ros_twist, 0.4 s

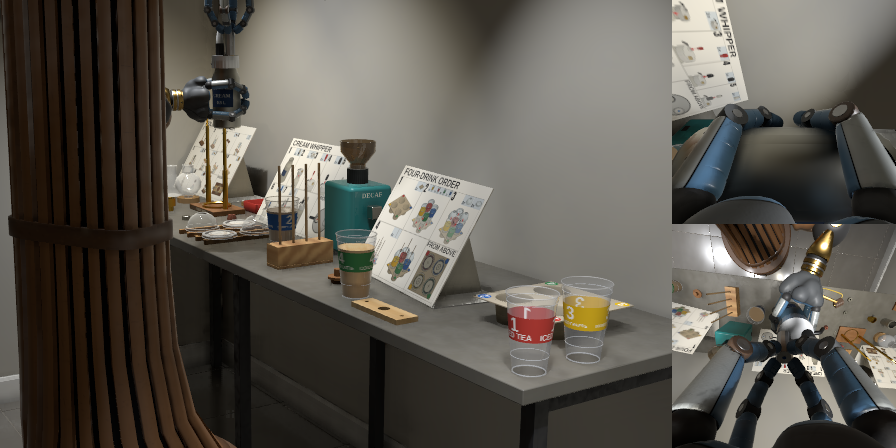R 517 20 617, 1 0 -100, 94 34 1, 20, tips 0 -19 179, 19 0 179, 0 20 178, -20 0 178. L 566 3 420, 70 -72 1, 50 50 70, 36, tips 0 32 176, 21 6 170, -5 -23 171, -22 -8 170. Base. Camera -1830 -1470 604, 88 43 -19, 44 -90 1

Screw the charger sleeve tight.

right_twist: {linear: {x: 0.001, y: 0.001, z: 0.000}, angular: {x: 0.04, y: 0.00, z: -1.87}}
right_gripper: {position: 0.003}
right_thumb: {thumb_x: 0.000, thumb_y: 0.000, thumb_z: 0.000}
right_index: {index_x: 0.000, index_y: 0.000, index_z: 0.000}
right_middle: {middle_x: 0.000, middle_y: 0.000, middle_z: 0.000}
right_ring: {ring_x: 0.000, ring_y: 0.000, ring_z: 0.000}
left_twist: {linear: {x: 0.000, y: 0.000, z: 0.000}, angular: {x: 0.00, y: 0.00, z: 0.00}}
left_gripper: {position: 0.020}
left_thumb: {thumb_x: 0.000, thumb_y: 0.000, thumb_z: 0.000}
left_index: {index_x: 0.000, index_y: 0.000, index_z: 0.000}
left_middle: {middle_x: 0.000, middle_y: 0.000, middle_z: 0.000}
left_ring: {ring_x: 0.000, ring_y: 0.000, ring_z: 0.000}
cmd_vel: {linear: {x: 0.000, y: 0.000}, angular: {z: 0.000}}
